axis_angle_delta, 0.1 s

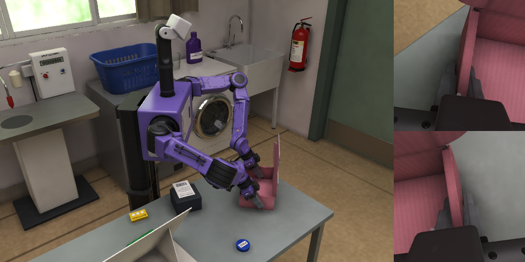R 473 -115 829, 57 -2 -82, -3 -100 1, 13. L 475 115 827, 54 -1 -84, -3 -100 -1, 14. Base. Camera 401 -1347 1889, -15 86 -49, 99 15 -3

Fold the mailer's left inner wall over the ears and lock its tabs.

right position: -0.1 0.1 -0.9; rotation: 0.37 0.67 0.64 0.7; gripper: 0.4
left position: 0.3 -0.1 0.3; rotation: -0.07 -1.00 0.00 1.5; gripper: 2.9
base: 0.0 0.0 0.0
